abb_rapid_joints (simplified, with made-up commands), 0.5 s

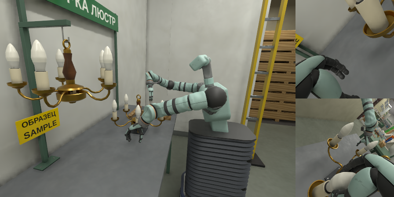R joints 100 35 -50 78 138 -99 -6, 521 38 211, 0 -1 -100, -22 97 -1, 29, tips 13 18 104, 20 61 105, 6 60 105. L joints 47 113 -51 108 104 -37 30, 498 482 86, 0 -1 -100, -100 0 0, 45, tips 12 -10 104, 20 -68 105, 6 -68 105. Torso joints 154. Base. Camera 248 1170 498, 25 -94 -24, -97 -26 2
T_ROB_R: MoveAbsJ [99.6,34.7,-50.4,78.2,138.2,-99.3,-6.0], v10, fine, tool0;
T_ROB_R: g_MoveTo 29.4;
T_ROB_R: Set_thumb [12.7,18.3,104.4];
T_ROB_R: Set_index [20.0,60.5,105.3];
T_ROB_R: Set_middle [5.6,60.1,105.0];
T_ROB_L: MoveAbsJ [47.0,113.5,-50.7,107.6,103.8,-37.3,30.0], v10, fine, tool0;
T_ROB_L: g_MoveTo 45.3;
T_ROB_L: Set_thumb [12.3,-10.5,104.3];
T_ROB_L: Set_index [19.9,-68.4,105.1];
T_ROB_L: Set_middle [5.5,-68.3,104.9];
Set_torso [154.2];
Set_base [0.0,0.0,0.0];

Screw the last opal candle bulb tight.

T_ROB_R: MoveAbsJ [107.8,44.7,-64.0,101.5,104.3,-83.0,61.9], v200, fine, tool0;
T_ROB_R: g_MoveTo 13.0;
T_ROB_R: Set_thumb [14.8,37.2,99.3];
T_ROB_R: Set_index [19.0,49.5,103.2];
T_ROB_R: Set_middle [4.7,50.0,101.8];
T_ROB_L: MoveAbsJ [47.1,113.6,-50.7,107.5,104.3,-37.2,29.6], v10, fine, tool0;
T_ROB_L: Set_thumb [12.5,-11.1,104.2];
T_ROB_L: Set_index [19.9,-68.6,105.1];
T_ROB_L: Set_middle [5.5,-67.9,104.9];
Set_torso [153.1];
Set_base [0.0,-0.2,0.0];
